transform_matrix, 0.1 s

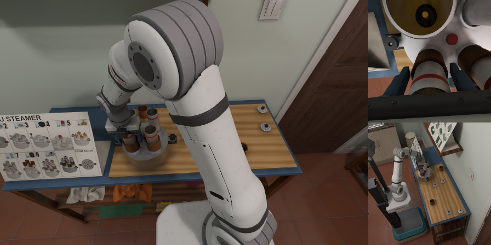R 413 320 172, 0 0 -100, -4 -100 0, 71. Base. Camera 0 143 753, 64 -6 -77, -10 -100 0
matrix: 0.999 -0.041 0.003 0.413 -0.041 -0.999 -0.004 0.320 0.003 0.004 -1.000 0.172; gripper: 0.071
base: 0.000 0.000 0.000

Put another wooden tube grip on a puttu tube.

matrix: 0.999 -0.041 0.003 0.413 -0.041 -0.999 -0.003 0.320 0.004 0.003 -1.000 0.217
